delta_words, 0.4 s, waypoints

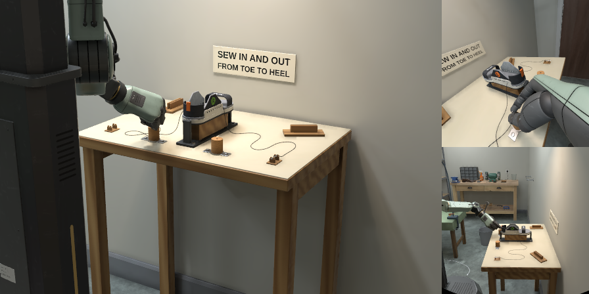R -188 511 1732, 7 67 73, 97 12 -21, 0, tips 19 45 148, 22 66 150, 8 52 81, -14 49 74. Base. Camera 1380, 0 33 95, 100 -1 0

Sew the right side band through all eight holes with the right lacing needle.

R right 0 open 3t500495501i499507501m500500508r500500506
